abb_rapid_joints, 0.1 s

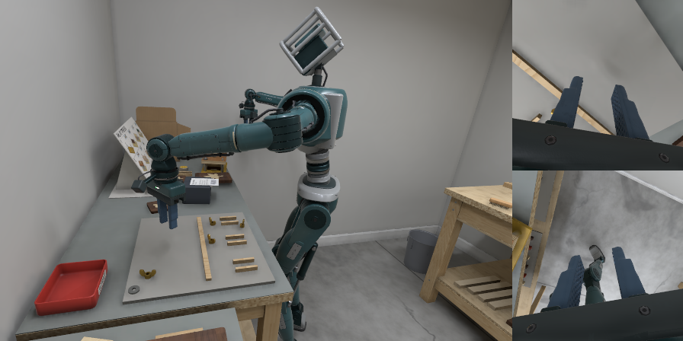R joints 68 76 -61 100 -94 100 47, 419 -432 199, -1 -2 -100, -42 -91 2, 34. L joints 54 91 -67 89 -88 78 63, 348 568 108, -3 -1 -100, 91 -42 -2, 35. Torso joints 472. Base. Camera -29 1161 498, 22 -92 -32, -96 -25 7
T_ROB_R: MoveAbsJ [68.4,76.0,-60.9,100.4,-94.4,99.5,47.3], vmax, fine, tool0;
T_ROB_R: g_MoveTo 34.3;
T_ROB_L: MoveAbsJ [53.8,91.4,-67.4,89.0,-88.3,78.1,62.5], vmax, fine, tool0;
T_ROB_L: g_MoveTo 34.7;
Set_torso [471.7];
Set_base [0.0,0.0,0.0];

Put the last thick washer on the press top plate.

T_ROB_L: MoveAbsJ [51.6,88.2,-68.3,75.6,-86.6,75.4,64.1], vmax, fine, tool0;
